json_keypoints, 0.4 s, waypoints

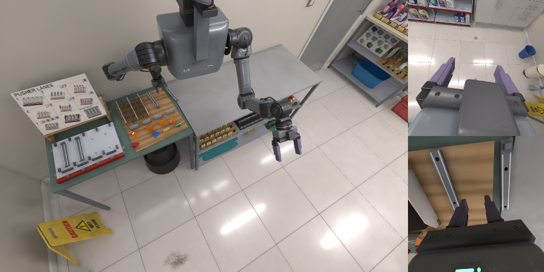R -268 -209 947, 0 0 -100, -28 96 0, 39. L 674 219 1347, 78 0 -62, 0 -100 0, 94. Base. Camera 846 -276 2075, -46 20 -87, 34 94 4
{"right": {"points": [-268.0, -208.6, 1067.3, -259.9, -236.8, 947.2, -276.5, -180.3, 947.3]}, "left": {"points": [580.4, 219.2, 1421.9, 674.3, 162.1, 1347.2, 674.4, 276.1, 1347.3]}, "base": [0.0, 0.0, 0.000]}

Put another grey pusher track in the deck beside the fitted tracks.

{"right": {"points": [-259.8, -280.7, 1054.1, -252.2, -309.1, 934.1, -267.9, -252.3, 934.1]}, "left": {"points": [580.5, 219.5, 1422.1, 674.4, 162.4, 1347.5, 674.6, 276.4, 1347.5]}}
